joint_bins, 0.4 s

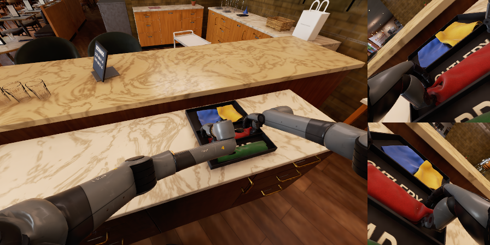R joints 66 52 -91 62 98 -24 -2, 719 -306 23, -1 -1 -100, 92 38 -1, 30, tips 17 23 123, 26 70 125, 6 70 125, -15 70 121. L joints 50 -2 -61 55 6 -79 90, 628 -87 25, 0 0 -100, -92 -38 0, 31, tips 17 -23 123, 26 -70 125, 6 -70 125, -15 -70 121. Torso joints 810. Base. Head 6 46. Camera 131 8 646, 69 7 -72, 10 -100 0

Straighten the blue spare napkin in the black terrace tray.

128 127 129 127 129 127 127 79 128 128 128 128 128 128 128 128 128 128 128 128 128 128 128 127 128 129 128 82 128 128 128 128 128 128 128 128 128 128 128 128 128 128 128 128 128 128
